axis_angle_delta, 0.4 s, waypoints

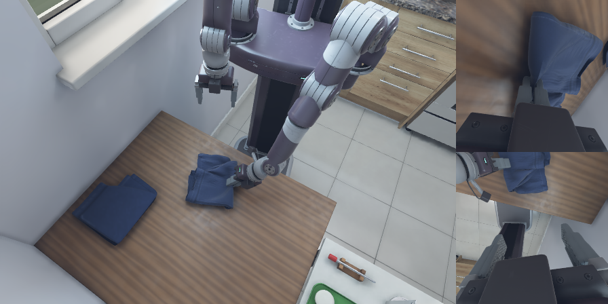R 279 -180 321, 0 0 -100, 21 -98 0, 94. L 405 -79 21, 15 -58 -80, 20 -78 60, 8. Base. Camera 807 15 957, -49 -14 -86, -32 95 3

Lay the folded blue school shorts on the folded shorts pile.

right position: 0.0 0.0 0.0
left position: 0.0 0.0 0.3; rotation: 0.87 0.44 0.21 0.7; gripper: 0.4
base: 0.0 0.0 0.0
